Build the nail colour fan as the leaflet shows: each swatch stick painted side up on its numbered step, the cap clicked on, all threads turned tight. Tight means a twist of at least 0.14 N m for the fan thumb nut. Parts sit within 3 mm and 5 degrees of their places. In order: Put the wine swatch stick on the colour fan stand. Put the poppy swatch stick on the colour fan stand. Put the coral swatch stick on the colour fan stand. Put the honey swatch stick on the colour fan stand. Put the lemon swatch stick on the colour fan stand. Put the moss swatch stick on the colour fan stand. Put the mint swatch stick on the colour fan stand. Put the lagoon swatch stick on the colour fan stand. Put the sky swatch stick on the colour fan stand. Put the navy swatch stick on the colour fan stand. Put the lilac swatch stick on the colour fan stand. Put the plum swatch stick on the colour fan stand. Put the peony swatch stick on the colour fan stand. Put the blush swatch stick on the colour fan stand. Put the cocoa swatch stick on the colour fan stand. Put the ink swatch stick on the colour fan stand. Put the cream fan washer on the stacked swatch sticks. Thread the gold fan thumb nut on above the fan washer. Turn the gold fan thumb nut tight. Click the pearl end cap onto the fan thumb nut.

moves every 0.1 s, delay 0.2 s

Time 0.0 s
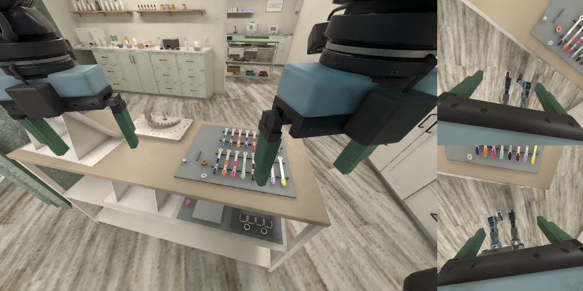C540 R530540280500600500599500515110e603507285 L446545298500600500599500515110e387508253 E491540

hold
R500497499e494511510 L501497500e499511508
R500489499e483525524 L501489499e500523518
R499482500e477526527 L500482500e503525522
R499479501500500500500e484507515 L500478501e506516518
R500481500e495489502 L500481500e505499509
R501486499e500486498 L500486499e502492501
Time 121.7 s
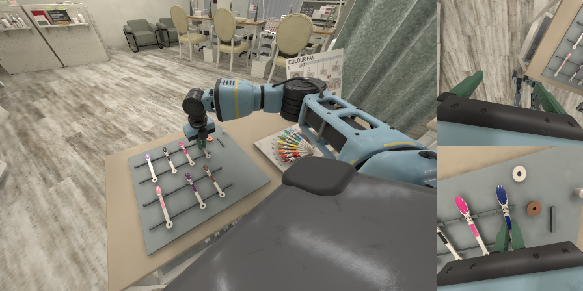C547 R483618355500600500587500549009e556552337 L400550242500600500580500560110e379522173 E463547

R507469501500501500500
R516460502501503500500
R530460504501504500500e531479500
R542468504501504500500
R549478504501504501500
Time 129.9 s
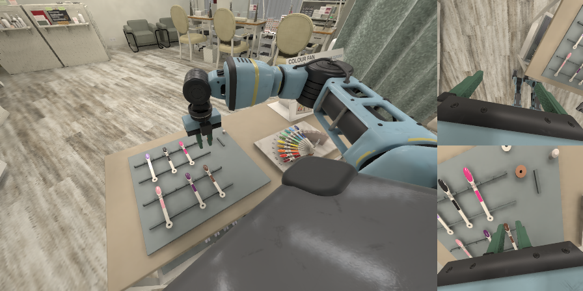C547 R483597338501600500591499540024e559541338 L400548241500600500580500561110e379522173 E463547

R447503489500497501500e448501491
R449506489500497500500e449504488
R449505490501497501500e451502485
R450511490501497500500e449507480
R453515491500497501500e454509478
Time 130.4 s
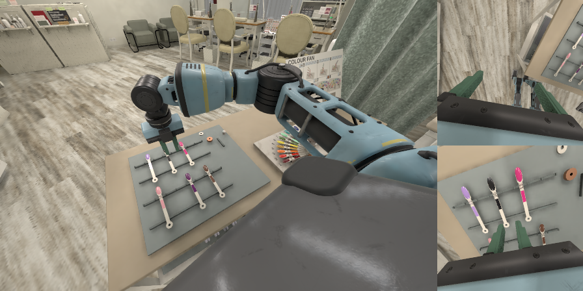C547 R454600332501600499589499545024e530542332 L400549241500600500580500560110e379522173 E463547

R460524492500497501500
R473528494
R487522498
R496514501
hold
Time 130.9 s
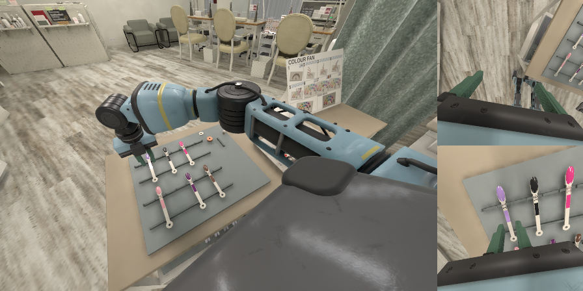C547 R436611329501600499588499548024e512549322 L400550242500600500580500560110e379522173 E463547

R500502500
hold
hold
R501505499
R501510499
R501512499
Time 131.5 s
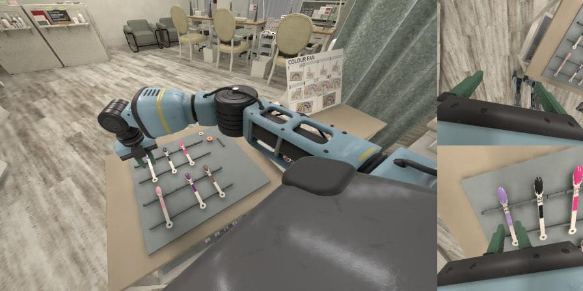C547 R436613329500600500588500548024e512550322 L400550242500600500580500560110e379522173 E463547

R500510500
R500507500
R500504500
hold
hold
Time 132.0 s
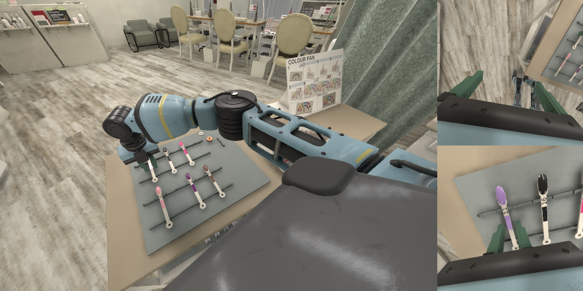C547 R436618329501600500588500548024e512553322 L400550242500600500580500561110e379522173 E463547

R500500500500499500476
hold
R500500500500500500500
hold
hold
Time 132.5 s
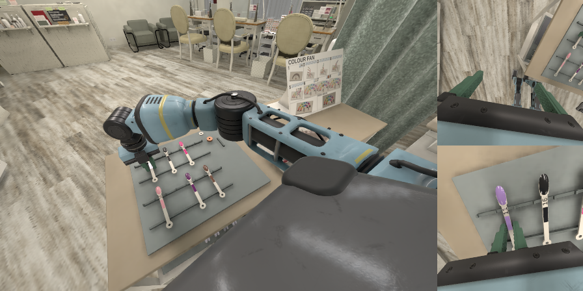C547 R436618329501600500587500549010e512553322 L400550242500600500580500561110e379522173 E463547

hold
R500492500
R501484500
R506471502500501500500e507482507
R514463503501503500500e517477513
R527463506501504500500e530478519
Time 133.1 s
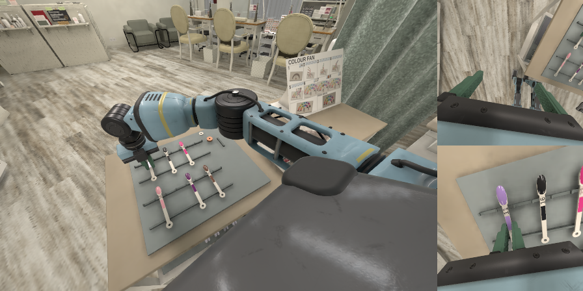C547 R436614328501600500588500548009e513549323 L400550242500600500580500561110e379522173 E463547

R539471509500504500500
R547478511500504500500
R551487511501504500500
R552493512501505500500
R552496512500505499500e550495511
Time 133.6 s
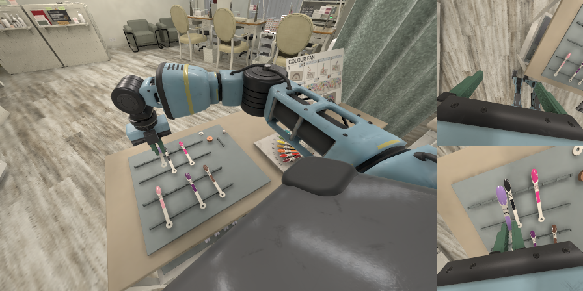C547 R455597333499600502591500542009e535541334 L400549241500600500580500560110e379522173 E463547

R553497512500504499500e552495508
R553497512501504500500e553498505
R554498511501505500500e553499501
R553495512501505500500
R552496512500504500500
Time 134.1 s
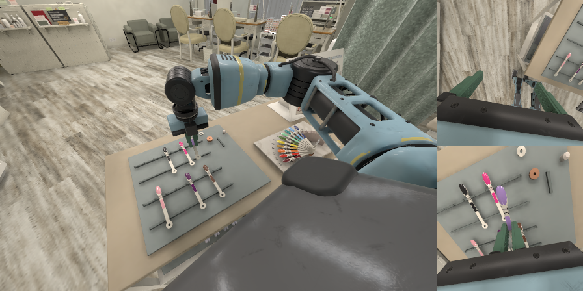C547 R484594339499600504594499534009e564539337 L400549241500600500580500560110e379521173 E463547

R552498511500504499500
R552497511501504499500
R552497512501504500500
R552497512501504500500
R552497511501505500500
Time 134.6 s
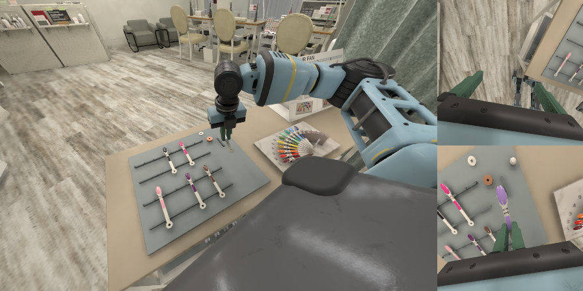C547 R513593345500600506596499526009e592541331 L400550242500600500580500560110e379522173 E463547

R552497511501505500500
R552497511501504500500
R552497512501504500500
R553498511501504500500
R552499511501504500500
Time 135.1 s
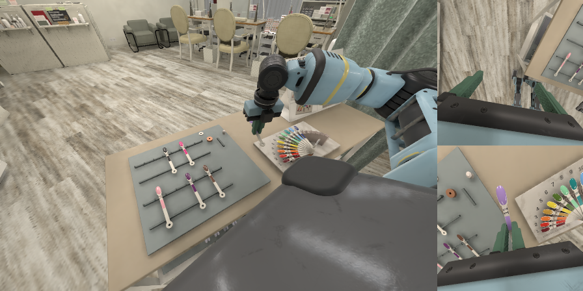C547 R542592351499600508598499518009e615542317 L400550242500600500580500560110e379522173 E463547

R552500512501505500500
R552501512500505500500e523505472
R552501512501504500500e521506473
R552501511501504500500e518505474
R551501511501504500500e515503477
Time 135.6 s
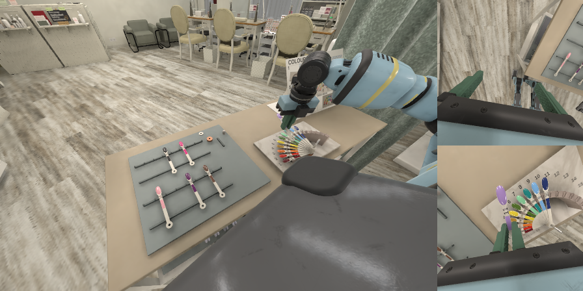C547 R568591357499600510599500511009e628543303 L400549241500600500580500561110e379522173 E463547

R550503511501504500500e513504480
R546502510501504500500
R533502507
R520501505
R509500503501501499500
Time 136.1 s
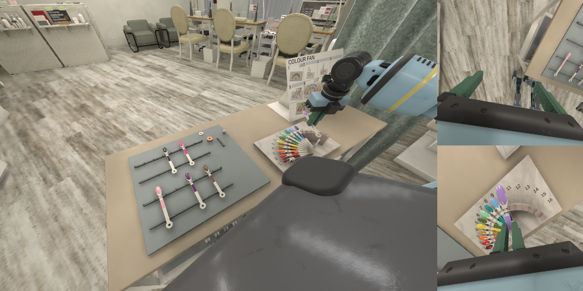C547 R595592363499599512600500503009e635545291 L400549242500600500580500560110e379522173 E463547

R503500501
R500500500500500500500
hold
hold
R498500498
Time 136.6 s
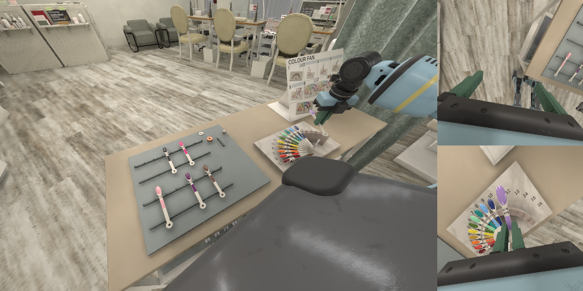C547 R601592364500599512600499502009e636545290 L400549241500600500580500561110e379522173 E463547

R495501496
R491503494
R488504493
R491505495
R495506497
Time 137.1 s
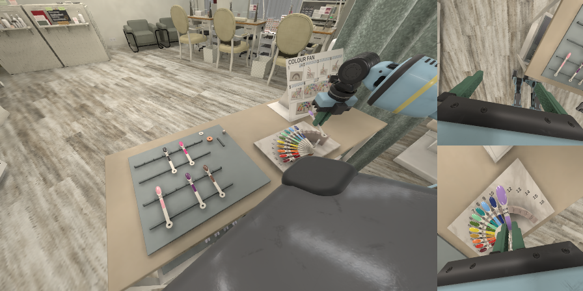C547 R598593362500599512600499502009e636545289 L400549241500600500580500561110e379522173 E463547

R499507499
R500508500
R500512500
R500517499
R500521500497500500500e499503505
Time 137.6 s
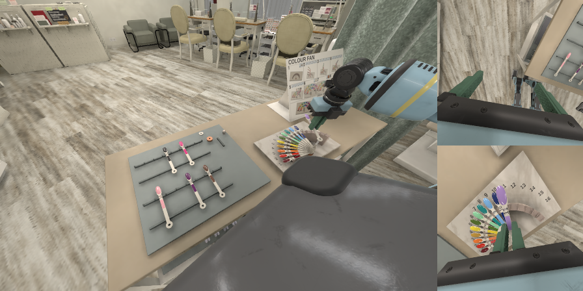C547 R596596361500599512600500502009e636545289 L400549241500600500580500560110e379522173 E463547

R500522500493500500500
R500518501492500500500
R500513500493500500500
R500506500496500500500
hold
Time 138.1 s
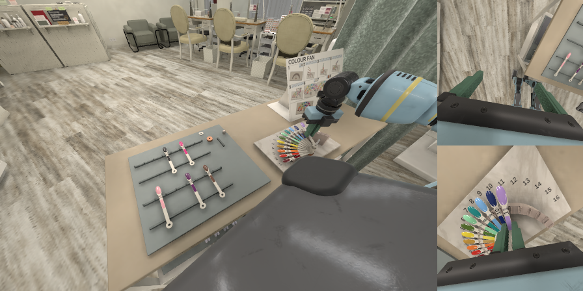C547 R596607361500600503600500502009e634545294 L400549241500600500580500560110e379522173 E463547

hold
R501500500500500500515
hold
hold
hold
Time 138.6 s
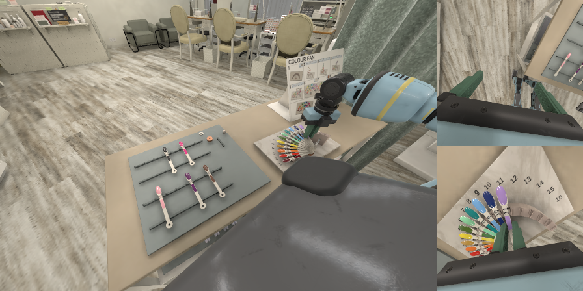C547 R596608361500600500600500502024e633545294 L400549241500600500580500560110e379522173 E463547

R499499500
R500493500
R499485500
R496472498
R490463495
R475470488500498499500
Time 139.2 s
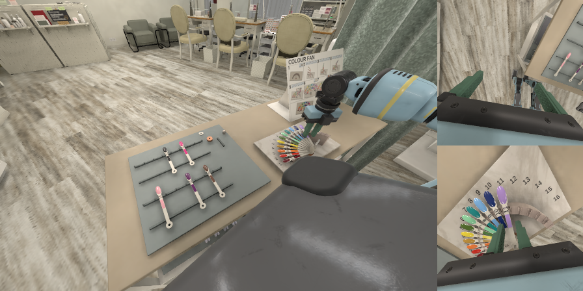C547 R596605361500600500600500502024e633545294 L400549241500600500580500560110e379522173 E463547

R460485481500495499500
R452496477499494500500e494501512
R452502476499494500500e492501514
R451504476500494500500e489499517
R452504476500494500500e486497520
